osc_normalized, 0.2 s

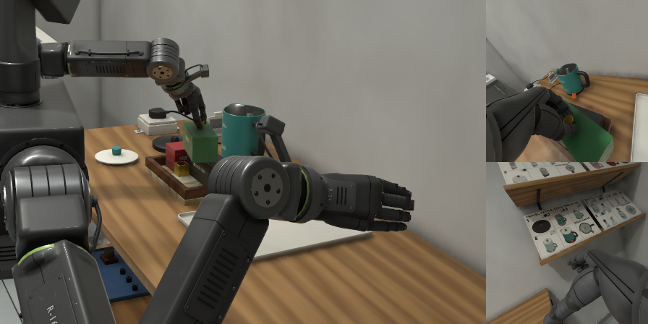R 451 -323 348, 57 69 -45, 80 -58 13, 81, tips 13 -10 103, 18 89 104, 3 90 105, -11 90 102, -24 88 86. L 470 525 186, 30 -11 -95, -40 -91 -2, 11, tips 12 -29 105, 18 -53 104, 2 -52 103, -8 -34 56, -18 -33 50. Base. Camera -1 -1164 724, 30 89 -34, 95 -31 5

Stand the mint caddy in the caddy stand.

[0.000, 0.000, 0.000, 0.000, 0.000, 0.000, -1.00, 0.000, 0.000, 0.000, 0.000, 0.000, 0.000, 0.000, 0.000, 0.000, 0.000, 0.000, 0.000, 0.000, 0.000, 0.000, -0.058, 0.085, -0.122, -0.001, 0.006, 0.187, 1.00, 0.000, 0.000, 0.000, 0.000, 0.000, 0.000, 0.000, 0.000, 0.000, 0.000, 0.000, 0.000, 0.000, 0.000, 0.000, 0.000, 0.000, 0.000]
